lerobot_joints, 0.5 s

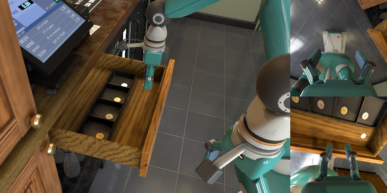R joints 44 5 106 -17 54 -6, 315 -516 126, 3 -2 -100, -51 -86 0, 37. L joints -43 38 73 -14 83 47, 433 -73 244, 0 0 -100, 0 -100 0, 96. Torso joints 485. Camera 715 33 650, -44 -61 -66, -85 52 9
{"right_j1.pos": 44.0, "right_j2.pos": 5.2, "right_j3.pos": 105.5, "right_j4.pos": -17.0, "right_j5.pos": 54.4, "right_j6.pos": -5.7, "right_grip.pos": 38, "left_j1.pos": -43.2, "left_j2.pos": 37.7, "left_j3.pos": 73.4, "left_j4.pos": -14.5, "left_j5.pos": 83.1, "left_j6.pos": 46.8, "left_grip.pos": 100, "t1.pos": 485.3}

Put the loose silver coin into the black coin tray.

{"right_j1.pos": 49.5, "right_j2.pos": 7.7, "right_j3.pos": 112.4, "right_j4.pos": -18.8, "right_j5.pos": 43.0, "right_j6.pos": 6.2, "right_grip.pos": 38, "left_j1.pos": -43.3, "left_j2.pos": 37.7, "left_j3.pos": 73.5, "left_j4.pos": -14.5, "left_j5.pos": 83.1, "left_j6.pos": 46.8, "left_grip.pos": 100, "t1.pos": 485.3}
